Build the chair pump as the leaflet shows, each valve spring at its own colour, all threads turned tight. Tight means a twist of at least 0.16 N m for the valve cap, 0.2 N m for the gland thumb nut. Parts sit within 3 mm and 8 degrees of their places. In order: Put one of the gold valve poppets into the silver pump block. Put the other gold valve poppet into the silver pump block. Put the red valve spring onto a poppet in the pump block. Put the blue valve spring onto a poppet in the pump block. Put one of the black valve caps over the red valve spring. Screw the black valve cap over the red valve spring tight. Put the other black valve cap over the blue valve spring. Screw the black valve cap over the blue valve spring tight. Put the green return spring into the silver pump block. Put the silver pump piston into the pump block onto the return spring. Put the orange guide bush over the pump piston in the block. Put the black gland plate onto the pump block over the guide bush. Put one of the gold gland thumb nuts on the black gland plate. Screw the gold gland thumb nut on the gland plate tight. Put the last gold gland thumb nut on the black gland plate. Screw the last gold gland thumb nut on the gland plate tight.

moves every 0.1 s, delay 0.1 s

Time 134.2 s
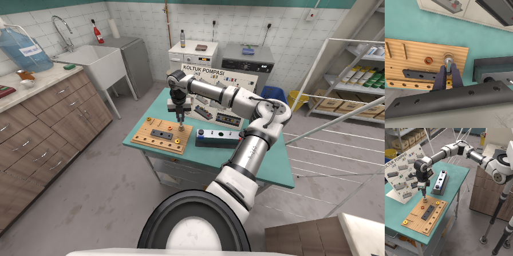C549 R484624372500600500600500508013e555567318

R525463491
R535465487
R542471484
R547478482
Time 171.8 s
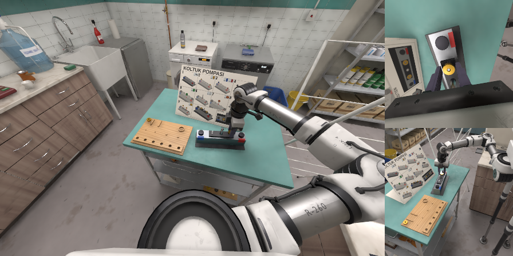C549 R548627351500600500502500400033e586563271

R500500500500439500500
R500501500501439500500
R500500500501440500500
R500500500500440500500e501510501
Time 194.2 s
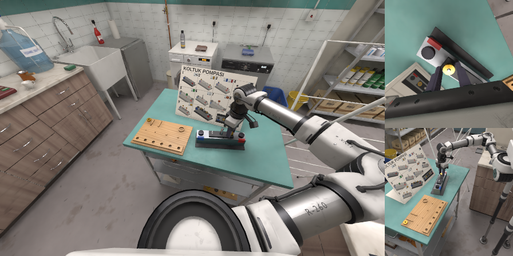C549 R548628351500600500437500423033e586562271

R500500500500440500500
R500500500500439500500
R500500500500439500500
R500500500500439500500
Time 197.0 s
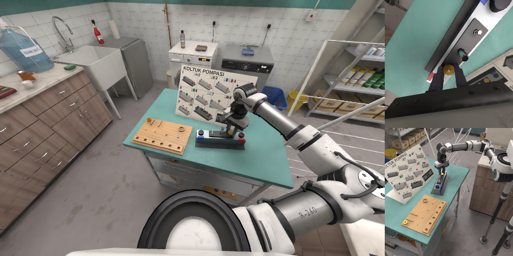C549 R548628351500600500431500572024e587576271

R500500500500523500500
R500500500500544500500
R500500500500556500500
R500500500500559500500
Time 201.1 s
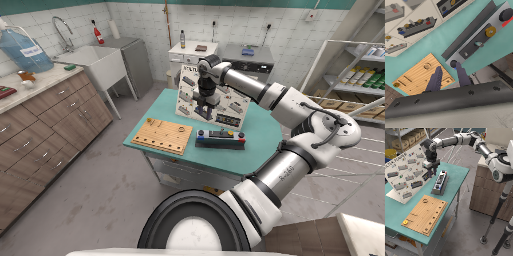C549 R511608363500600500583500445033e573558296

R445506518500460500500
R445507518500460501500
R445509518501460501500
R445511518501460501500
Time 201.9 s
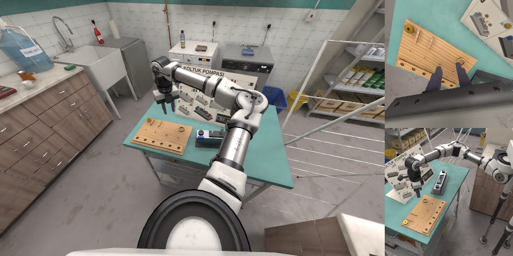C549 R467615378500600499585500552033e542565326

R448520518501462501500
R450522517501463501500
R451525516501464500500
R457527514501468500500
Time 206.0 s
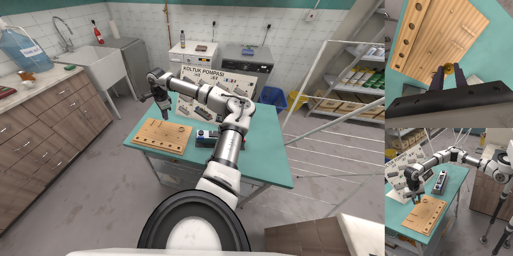C549 R465625378500600500443500582024e539572328

R555490477499463500500
R555491477499463500500
R556492477500463500500
R556493477500462500500e540507460
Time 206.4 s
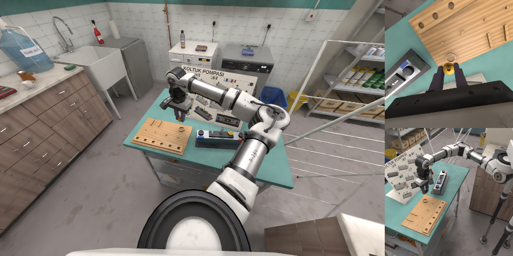C549 R487621368499600500410499543024e559572316

R556495477499463499500
R555497478499463499500
R551500479500466500500
R544502482500470500500
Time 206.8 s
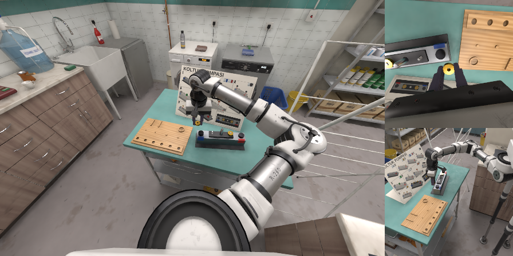C549 R509619359500600500400500492024e574574299

R533506486500478500500
R521510491500486499500
R511509496500492499500
R504505499
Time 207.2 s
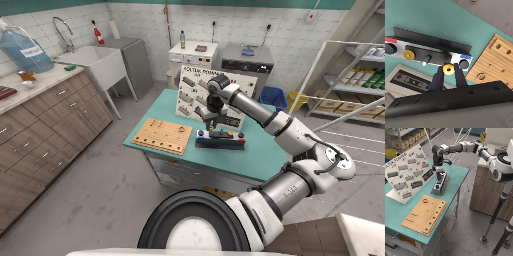C549 R523621353500600500408500460024e581578287

hold
hold
hold
R502501500
R503503500
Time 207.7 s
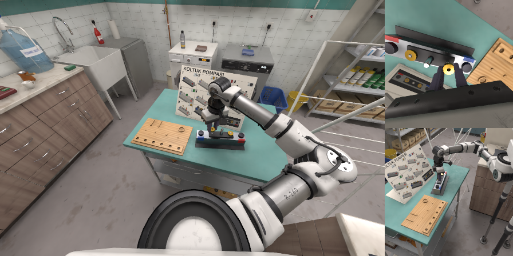C549 R524623353500600500409500457024e582578286

R503504500
R501504500
R500505500
R500506500
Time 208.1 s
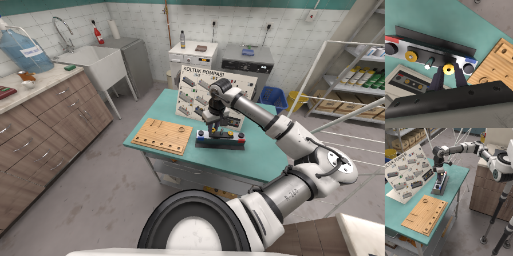C549 R525624353500600500409500458024e582579285

hold
R500502500
hold
hold
R500502500
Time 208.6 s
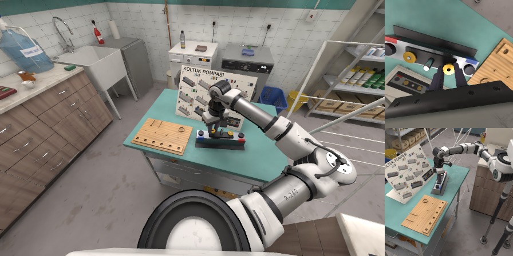C549 R525626353500600500409500458024e582580285

R500505500
R500505500
R500504500
hold
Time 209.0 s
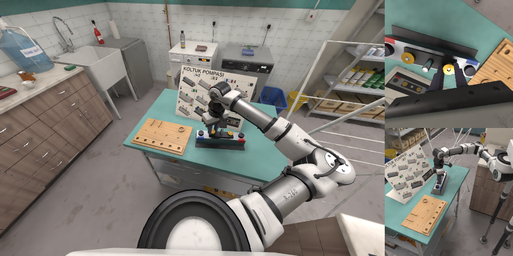C549 R525627353500600500409500458024e582580285

hold
R500501500500524500500
R500501500500549500500e500503500
R500501500500562500500
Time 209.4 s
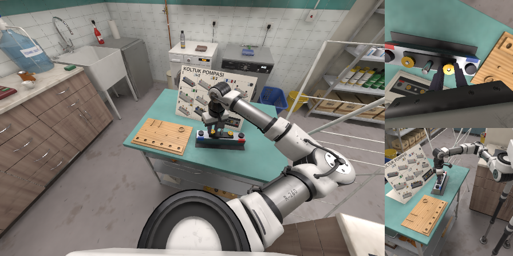C549 R525627353500600500403500477024e582580285

R500501500499563500500
R500501499500563500500
R500501500500563500500
R500501500500563500500
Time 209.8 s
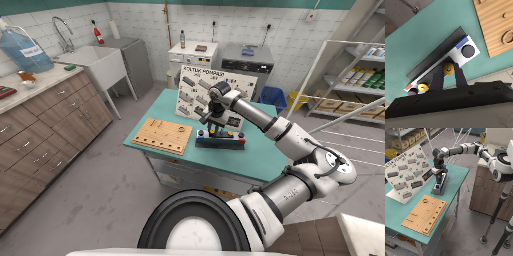C549 R525627353500600500420500561024e582580285

R500501500500563500500
R499501500500562501500e499501501
R499501500500562501500
R499501500500563500500
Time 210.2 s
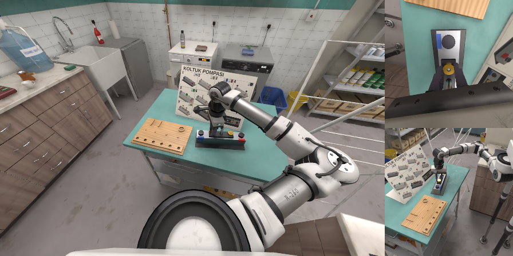C549 R525627353500600500495500600024e582578285

R499501500500563500500
R499501500500563501500
R500500500500563501500e500501500
R500500500500563500500
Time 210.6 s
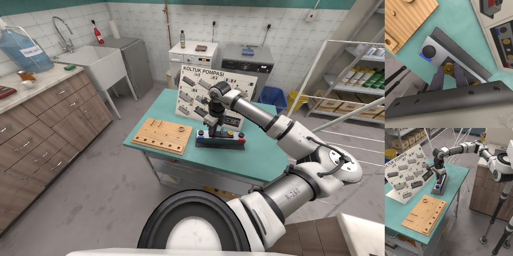C549 R525627353500600500574500567024e582577285

R500500500499563500500
R499500500500563500500
R500500501500562500500
R500500501499562501500
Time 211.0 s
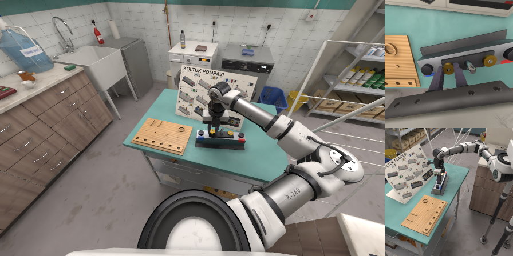C549 R525627353500600500599500485024e582576285

R500500500500563500500e499498501
R500500500500563500500
R500500500500563500500
R500500500500563500500
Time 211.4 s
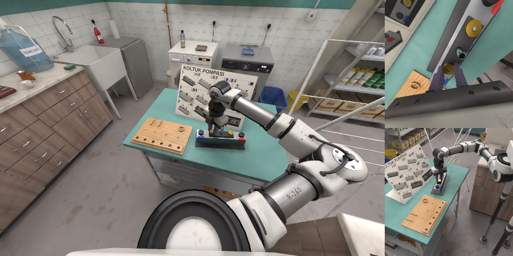C549 R525626353500600500552500415024e582574284

R500500500499563500500
R500500500499563500500e501497499
R500500500500559500500
R500500500499538500500
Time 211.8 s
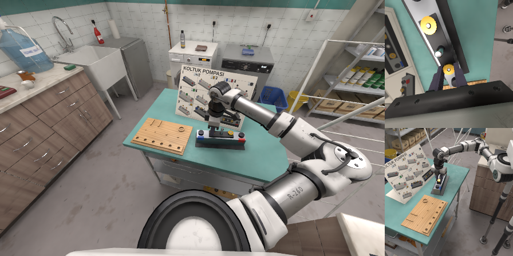C549 R525627353500600500468500405024e582573284

hold
R500500500500503500500
hold
hold
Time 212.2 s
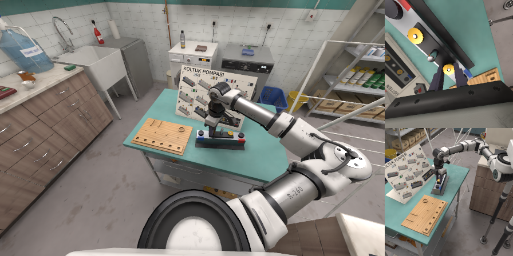C549 R525628353500600500446500416024e582572284

hold
R500500500500500500510
R500500500500500500509
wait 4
R500500500500487500500
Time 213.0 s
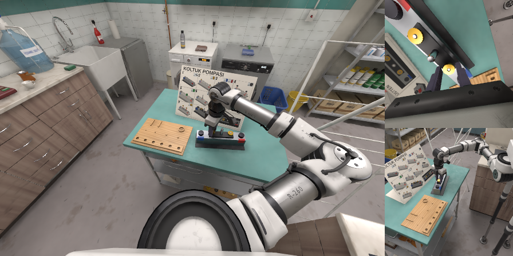C549 R525628353500600500446500416033e582572284

R500500500500465500500
R500500500500447500500
R500500500500441500500e500508501
R500500500500440500500
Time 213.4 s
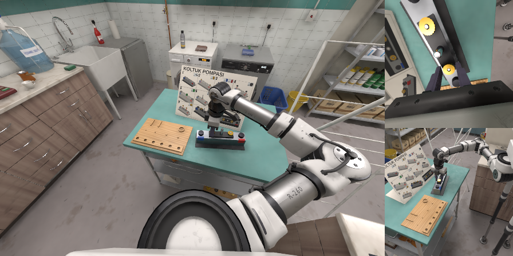C549 R525628353500600500485500401033e582573284

R500500500500440500500
R500500500500439500500
R500500500500439500500
R500500500501440501500
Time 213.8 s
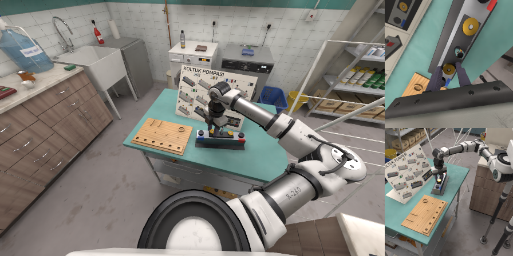C549 R525627353500600499564499423033e582575285

R500500500501440501500e500508500
R500500500500440500500
R500500500500439500500
R500501500500439500500
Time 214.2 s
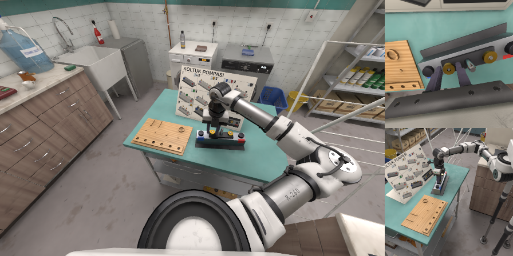C549 R525628353500600500600500497033e582578285

R500500500501440500500
R500500500501440500500e500505500
R500500500500440500500
R500500500500440500500
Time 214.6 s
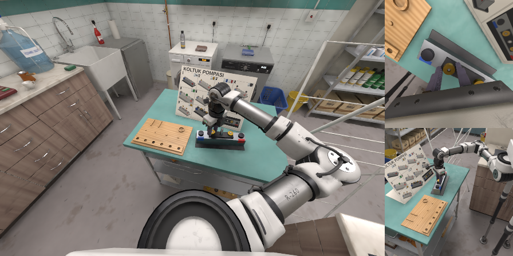C549 R525628353500600500569500573033e582578285

R500499500500440500500
R500500500500439500500
R500500500500439500500e500504500
R500500500500440500500
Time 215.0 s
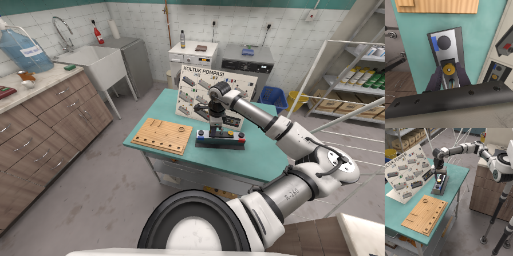C549 R525627353500600500491500600033e582578285

R500500500500440501500
R500501500500440500500e501504499
R500500500500440500500
R500500500500439500500
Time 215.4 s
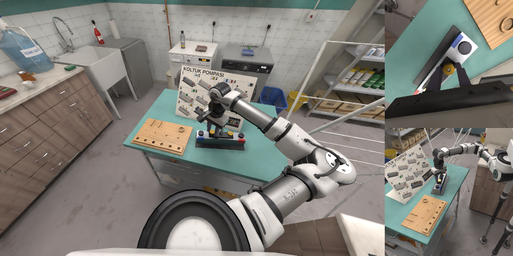C549 R525627353500600500420500560033e582580285

R500499500500439500500
R500500500500452500500
R500500500500475500500
hold
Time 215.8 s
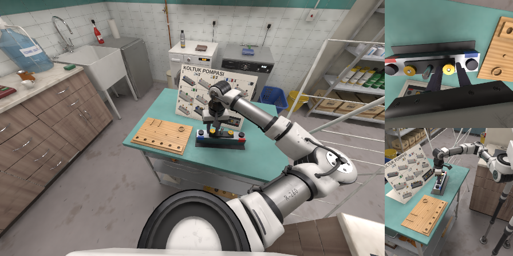C549 R525626353500600500401500484033e582579285

hold
hold
R500500500500500500467
hold
hold
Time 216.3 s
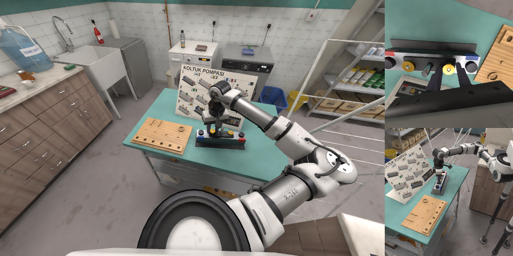C549 R525626353500600500402500478033e582579285

hold
hold
hold
R500500500500513500500
R500500500500535500500
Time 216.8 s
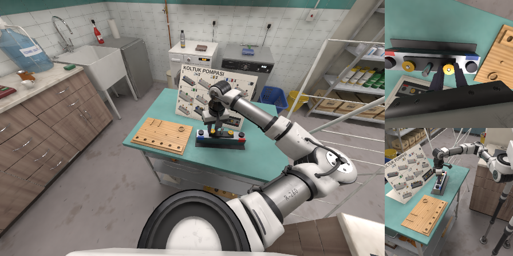C549 R525626353500600500402500478024e582579285

R500500500500553500500
R500500500500559500500
R500500500500560500500
R500500500500560500500
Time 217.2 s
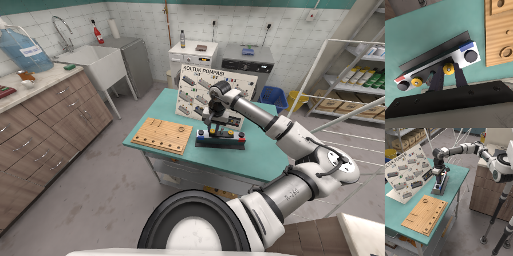C549 R525626353500600500408500539024e582578285

R500500500500561500500
R500500500500561500500
R500501500499561500500
R499501500499560500500e500508502
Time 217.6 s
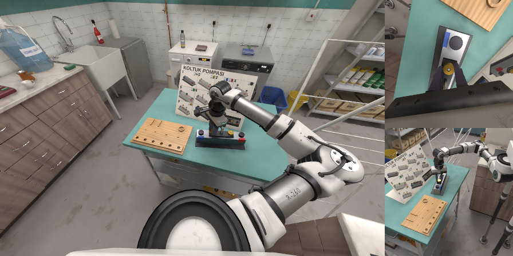C549 R525626353500600500468500595024e582576285

R499500500499560500500
R499500500499560500500
R500500500500561500500e500499501
R500501500500561500500
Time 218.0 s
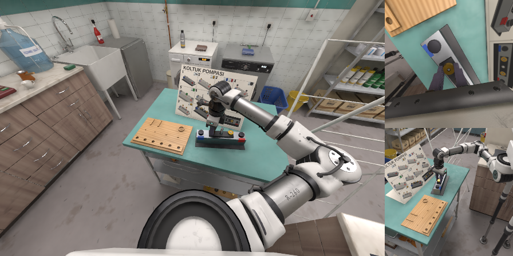C549 R525626353500600500550500587024e582577285

R500500500499560500500
R500500500499560500500
R500501500500560500500
R500501500500561500500e500500500
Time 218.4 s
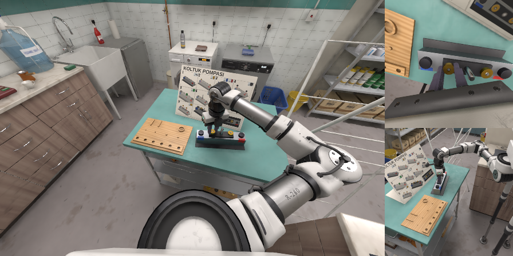C549 R525627353500600500598500520024e582577285

R500501500500561500500
R500500500500560500500
R500500500500560500500
R500501500500560500500
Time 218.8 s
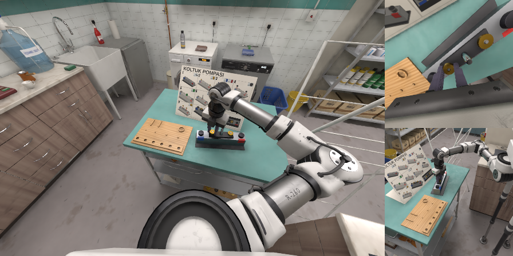C549 R525628353500600500580500440024e582576285

R500501500500561500500
R500500500500561500500
R500500500500560501500
R500500500500560501500e500498499
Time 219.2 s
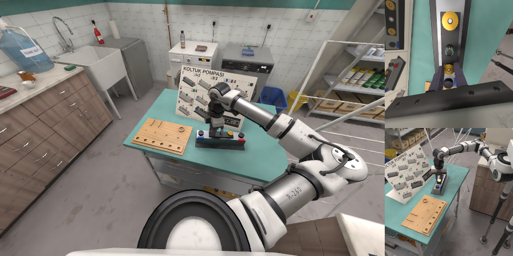C549 R525628353500600500508500400024e582574284

R500500500499548500500
R500500500499526500500
hold
hold
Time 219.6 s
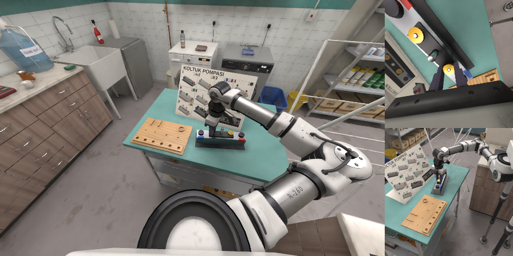C549 R525627353500600500447500415024e582572284

hold
R500500500500500500510
R500500500500500500509
hold
hold
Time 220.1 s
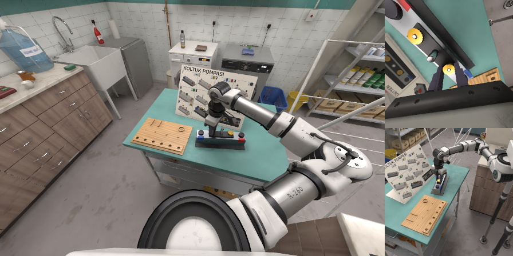C549 R525627353500600500446500416033e582572284

hold
hold
R500500500500487500500
R500500500500465500500
R500500500500447500500
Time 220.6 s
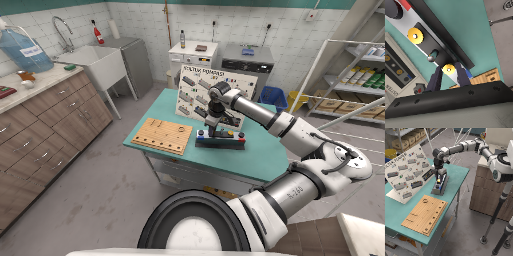C549 R525627353500600500451500413033e582572284

R500500500500440500500e500507501
R500500500500440500500
R500500500500440500500
R500501500500440500500
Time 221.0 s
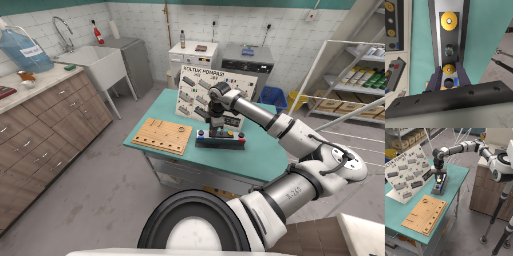C549 R525627353500600500527500404033e582575285

R500500500500439501500
R500500500500439501500e501507499
R500500500501440500500
R500500500501440500500
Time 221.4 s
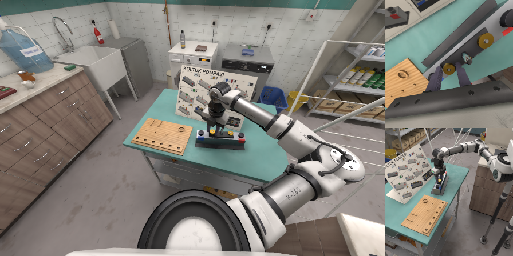C549 R525628353500600499590500456033e582576285

R500500500500440500500
R500500500500440500500e500505501
R500500500501439500500
R500500500501439500500
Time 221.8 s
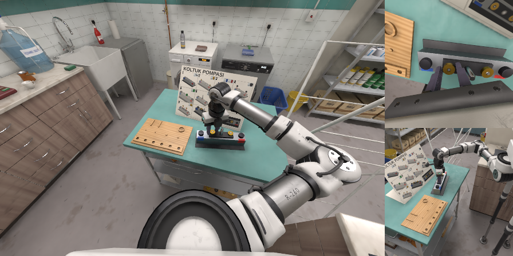C549 R525628353500600500593500538033e582578285

R500500500500440500500
R500500500500440500500
R500500500500440500500e500504500
R500500500500440500500
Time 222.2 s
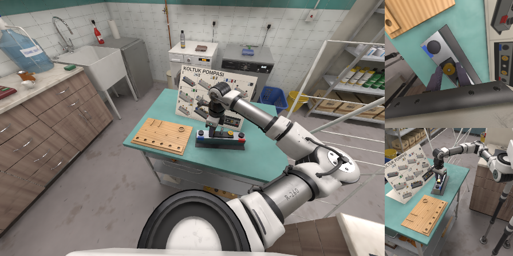C549 R525628353500600500533500594033e582578285

R500500500500439500500
R500500500500439500500
R500500500500440500500e500504500
R500500500500440500500
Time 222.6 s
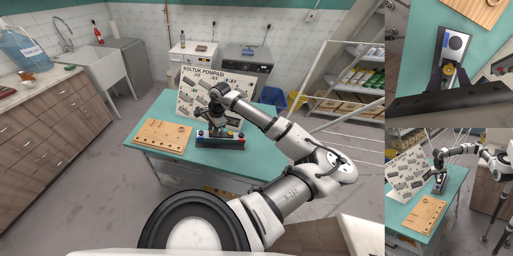C549 R525628353500600500451500587033e582579285

R500500500500440500500
R500501500500440500500
R500500500500440500500e501504499
R500500500500452500500
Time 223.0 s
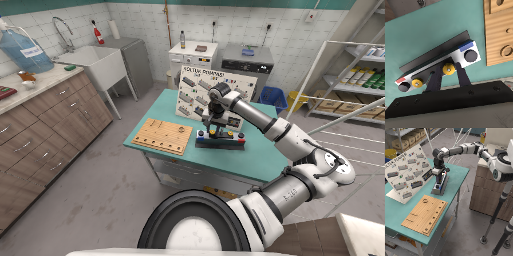C549 R525628353500600500402500521033e582580285

R500500500500474500500
hold
hold
hold
